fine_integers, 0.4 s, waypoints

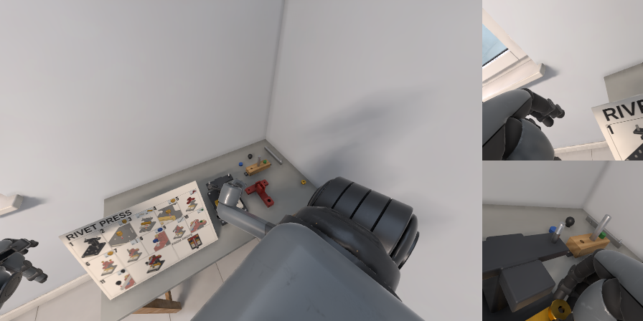R 446 -334 842, 19 6 -98, 30 -95 0, 19, tips 15 30 123, 25 66 124, 6 65 124, -13 41 60. L 556 267 1057, 1 -1 -100, -98 -18 0, 96, tips 17 13 122, 29 -106 123, 6 -107 125, -18 -107 121. Base. Head -44 47. Camera 107 -55 1547, 49 -48 -73, -70 -71 0
44610,-33377,84202,-30599,-4699,-3005,1896,1523,2995,12306,2526,6608,12435,560,6474,12372,-1327,4053,5999,55649,26733,105734,24095,-20042,215,9600,1691,1270,12194,2906,-10601,12348,560,-10695,12458,-1799,-10696,12102,0,0,0,-7743,8140

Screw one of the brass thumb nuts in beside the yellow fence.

44580,-33416,84224,-30303,-6362,-2982,2135,1512,2936,12314,2536,6822,12347,560,6685,12335,-1327,4053,6199,55667,26685,105688,24087,-20040,209,9600,1686,1263,12196,2906,-10597,12349,560,-10688,12460,-1799,-10704,12098,0,0,0,-7742,8140
